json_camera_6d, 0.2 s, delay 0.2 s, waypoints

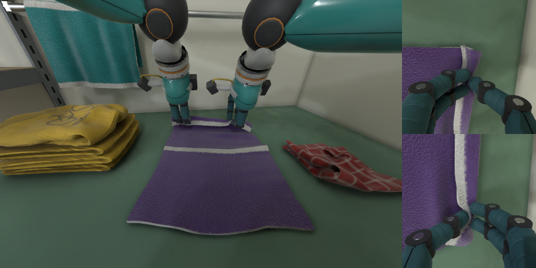R 96 -42 391, 1 47 88, 1 -88 47, 0, tips 0 -8 146, 12 9 147, -12 9 148. L -47 -54 393, 3 48 88, 2 -88 48, 0, tips 0 8 147, 12 -6 146, -12 -7 147. Base. Head 0 30. Camera 1062, 0 -87 -50
{"right": {"position": [0.096, -0.042, 0.391], "rotation": [-1.000, -0.001, 0.014, 0.007, -0.882, 0.471], "gripper": 0.000, "thumb": [0.000, -0.008, 0.146], "index": [0.012, 0.009, 0.147], "middle": [-0.012, 0.009, 0.148]}, "left": {"position": [-0.047, -0.054, 0.393], "rotation": [-0.999, -0.008, 0.036, 0.024, -0.878, 0.479], "gripper": 0.000, "thumb": [0.000, 0.008, 0.147], "index": [0.012, -0.006, 0.146], "middle": [-0.012, -0.007, 0.147]}, "base": [0.000, 0.000, 0.000], "head": [-0.001, 0.524]}

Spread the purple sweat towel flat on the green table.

{"right": {"position": [0.096, -0.040, 0.388], "rotation": [-1.000, -0.003, 0.013, 0.008, -0.900, 0.437], "gripper": 0.000, "thumb": [0.000, 0.005, 0.140], "index": [0.012, 0.000, 0.143], "middle": [-0.012, -0.003, 0.143]}, "left": {"position": [-0.048, -0.052, 0.390], "rotation": [-0.999, -0.003, 0.039, 0.020, -0.899, 0.437], "gripper": 0.000, "thumb": [0.000, -0.006, 0.140], "index": [0.012, 0.002, 0.143], "middle": [-0.012, 0.004, 0.142]}, "base": [0.000, 0.000, 0.000], "head": [-0.003, 0.523]}
